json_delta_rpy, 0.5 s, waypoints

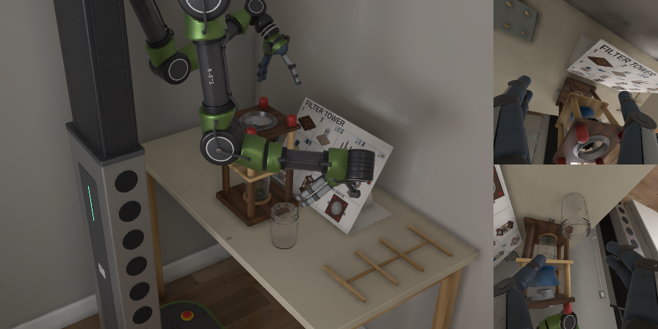R 354 -287 213, -31 61 -73, -89 -46 0, 91, tips 0 -55 146, 12 53 147, -12 53 147. L 561 147 345, 5 -16 -99, 31 -94 17, 126, tips 0 75 145, 12 -74 147, -12 -74 147. Base. Camera -596 -1386 1170, 48 71 -52, 83 -56 0

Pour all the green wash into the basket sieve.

{"right": {"position": {"x": 0.6, "y": -1.8, "z": 15.0}, "rotation": {"roll": 0.1, "pitch": 0.1, "yaw": 0.0}, "thumb": {"thumb_x": 0.0, "thumb_y": -0.4, "thumb_z": 0.0}, "index": {"index_x": 0.0, "index_y": 0.9, "index_z": -0.1}, "middle": {"middle_x": 0.0, "middle_y": 0.2, "middle_z": -0.1}}, "left": {"position": {"x": 0.3, "y": -0.1, "z": -0.1}, "thumb": {"thumb_x": 0.0, "thumb_y": 0.5, "thumb_z": -0.1}, "index": {"index_x": 0.0, "index_y": -0.3, "index_z": 0.1}, "middle": {"middle_x": 0.0, "middle_y": -0.1, "middle_z": -0.1}}, "base": {"forward": 0.0, "left": -0.1, "turn_left": 0.0}}
